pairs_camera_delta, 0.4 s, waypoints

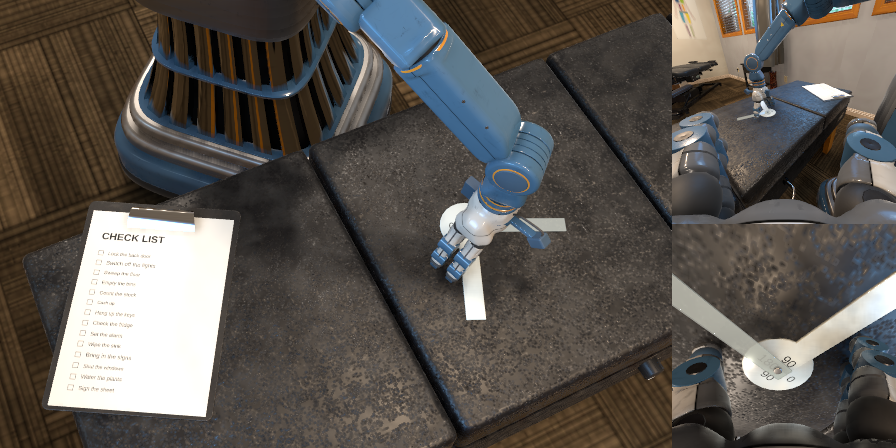R 209 13 1238, -8 43 90, -69 62 -36, 115, tips 0 -72 116, 15 71 117, -15 70 117. L 277 -470 1272, -38 84 -39, -93 -35 14, 115, tips 0 72 116, 15 -71 117, -15 -71 117. Camera 1108, 2 -48 -88

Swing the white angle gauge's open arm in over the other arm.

R: position x=+1 y=+1 z=+0 grip=-3 thumb thumb_x=+0 thumb_y=+4 thumb_z=+0 index index_x=+0 index_y=-5 index_z=+0 middle middle_x=+0 middle_y=-5 middle_z=+0 | L: position x=+0 y=+0 z=+0
